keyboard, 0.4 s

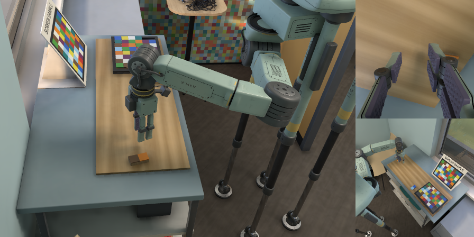R -39 811 849, -1 100 0, 50 1 -87, 38. Base. Camera 879, 6 66 75, 100 -9 0

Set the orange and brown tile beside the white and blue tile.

> a1 f11 s57 e7
